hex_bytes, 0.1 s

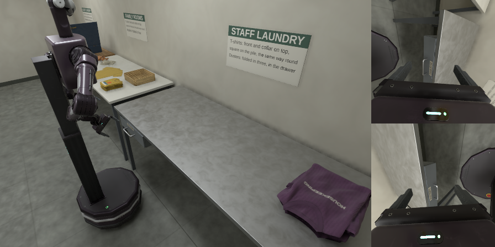R -518 766 1175, 44 76 48, -59 64 -49, 110. L -752 760 1499, 62 69 36, 56 -72 42, 110. Base. Camera 1693, -2 54 84, 100 4 0

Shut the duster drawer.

done
